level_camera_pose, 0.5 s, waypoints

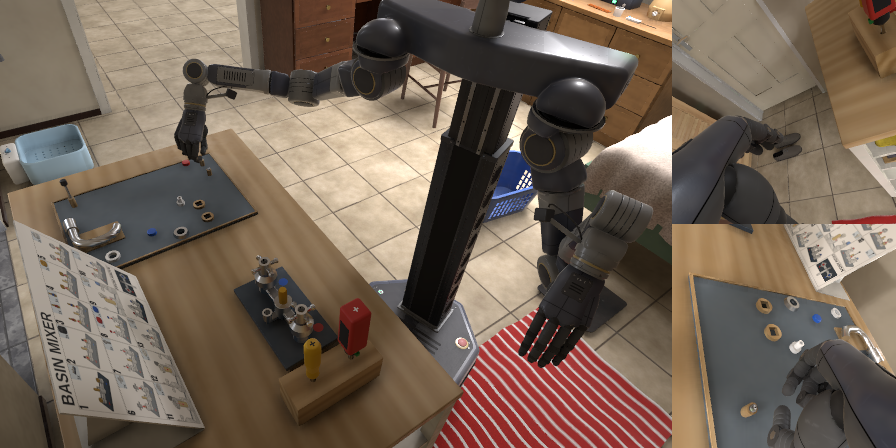R -360 786 1068, 1 100 -1, -13 -1 -99, 3, tips 17 34 106, 18 61 107, 6 43 74, -10 40 66, -21 39 59. L 392 676 442, 0 100 0, 62 0 78, 96, tips 15 12 123, 21 -106 124, 4 -106 125, -13 -107 122, -28 -104 102. Base. Camera 1693, 3 70 72, 100 -4 0
R410696517501600499487499401003t500500500i500500500m500500500r500500500l500500500 L598669361500600500562500578096t500500500i500500500m500500500r500500500l500500500 B500500500

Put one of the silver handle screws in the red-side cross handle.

R410698517501600499486499401003t500500499m500500501r500500501l499500501
